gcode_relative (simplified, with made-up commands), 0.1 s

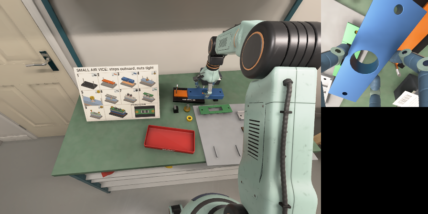R 574 -86 142, -1 0 -100, 100 -10 -1, 58, tips 0 -49 147, 26 17 145, -27 17 145. Base. Head -5 52. Camera 44 203 700, 61 -5 -79, -9 -100 0

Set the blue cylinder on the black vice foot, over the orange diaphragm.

G91 G1 X20.2 Y9.4 Z0.1 A-0.1 B0.0 C-0.7 S42.9
